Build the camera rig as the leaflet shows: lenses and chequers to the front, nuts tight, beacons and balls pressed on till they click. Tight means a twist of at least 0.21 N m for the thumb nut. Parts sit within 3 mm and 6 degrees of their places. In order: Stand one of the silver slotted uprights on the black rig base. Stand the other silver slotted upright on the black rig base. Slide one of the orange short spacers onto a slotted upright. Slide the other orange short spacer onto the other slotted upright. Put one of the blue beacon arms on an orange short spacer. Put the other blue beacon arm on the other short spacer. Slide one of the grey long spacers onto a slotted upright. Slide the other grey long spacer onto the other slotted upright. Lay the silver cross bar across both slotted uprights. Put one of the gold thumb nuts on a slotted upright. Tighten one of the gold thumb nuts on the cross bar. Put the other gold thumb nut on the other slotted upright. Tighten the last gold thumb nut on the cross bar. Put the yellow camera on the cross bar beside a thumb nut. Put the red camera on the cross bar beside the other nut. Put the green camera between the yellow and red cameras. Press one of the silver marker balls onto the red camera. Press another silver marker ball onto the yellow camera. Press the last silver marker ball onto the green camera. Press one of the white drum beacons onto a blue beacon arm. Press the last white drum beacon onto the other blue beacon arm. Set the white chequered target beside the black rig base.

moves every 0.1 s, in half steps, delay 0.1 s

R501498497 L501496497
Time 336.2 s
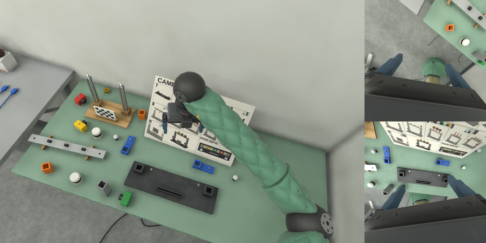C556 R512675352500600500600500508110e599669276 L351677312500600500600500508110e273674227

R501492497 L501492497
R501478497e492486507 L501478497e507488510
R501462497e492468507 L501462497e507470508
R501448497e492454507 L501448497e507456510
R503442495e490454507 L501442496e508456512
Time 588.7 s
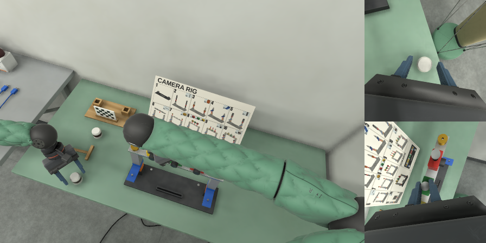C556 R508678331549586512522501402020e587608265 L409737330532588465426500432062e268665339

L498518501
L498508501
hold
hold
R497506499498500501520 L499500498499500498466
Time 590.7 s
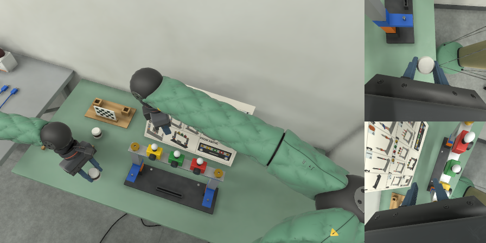C556 R496669355521598504522499402040e581606275 L437715325541588477450500413038e288666352

R458504566496500526500 L583430482499472498500
R468502546498500520500e492516515 L583432482501472497500
R479500526499500511500 L583430482499472498500e619482544
R490496507 L580430481500474500500
R494498500501498502500 L584430482500472500500
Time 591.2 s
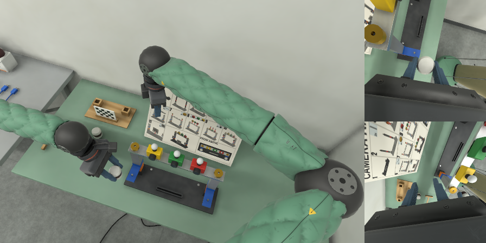C556 R488670370500600499522499402040e576611284 L459697321546588487474500404038e313664363

L586434481500472500500
R497500499500500500500 L589440483501472497500
L589450484501472497500
L596458480500472500500
L598468480500472500500
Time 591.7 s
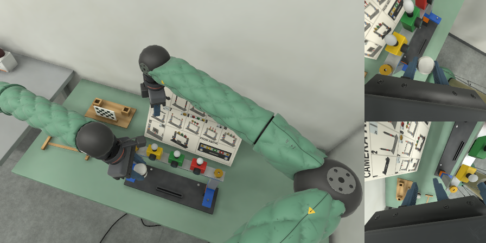C556 R487670370499600499522499403040e576611284 L483681317547588499498500400038e344658370

L602474478502472499500e645482494
L600478479501472497500e637478488
L600478479499472498500
L603480480500472500500
L596492480500474500500
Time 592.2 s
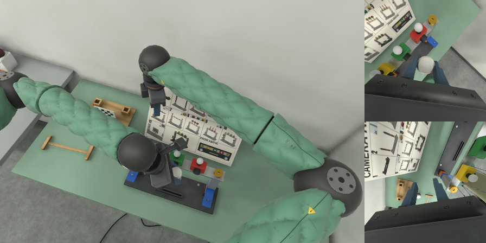C556 R487670370499600499522499403040e575611284 L510674312546588511524499403038e377652369

L588508481502474499500
L575532485501472497500
L562558489501472497500
L544584493499472498500e560542464
L530600495500472500500e548548466
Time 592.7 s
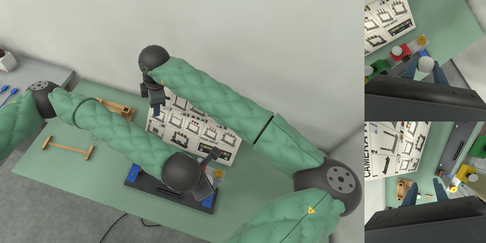C556 R487670371499600499522499403040e575611285 L532679308542588522547500412038e402654361

L520604496500474500500
L514602498500476500500
L510590497500480500500
L505570496502488499500
L501548497502492499500e517524482
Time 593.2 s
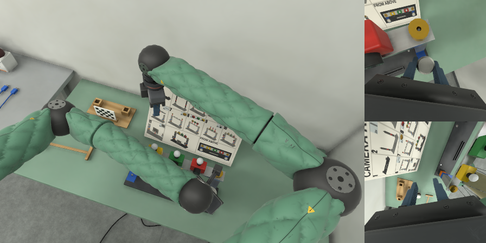C556 R487670371499600499523499403040e575611285 L538705308536588530566499424038e409667354

L500524500e513508489
L497512499
hold
hold
hold
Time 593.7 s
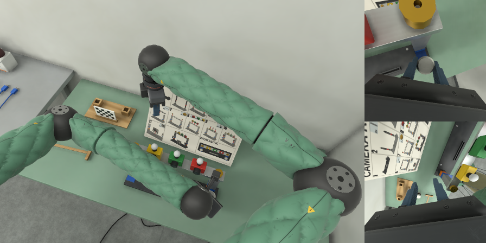C556 R487670371499600499523500403040e575611285 L539712307535588532568500427038e409670352

hold
hold
R501498496 L499496496
hold
hold
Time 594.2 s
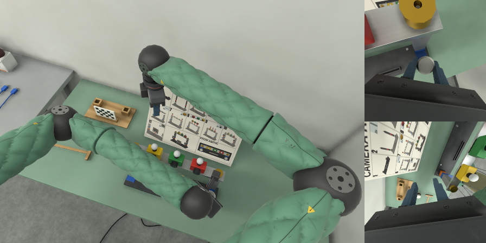C556 R487670371499600499523499403040e575611285 L539712307535588532568500427038e409670352

hold
L497498499
hold
hold
L497500499
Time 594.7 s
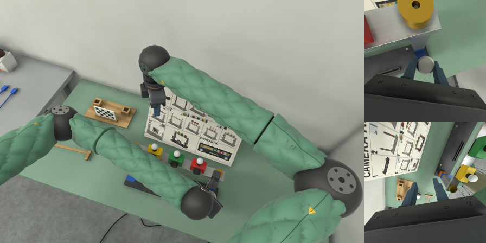C556 R487670370499600499523500403040e575611284 L539712307535588532568500427038e409670352

L498504501
L501508502
L501510502
L498510501
L497510499
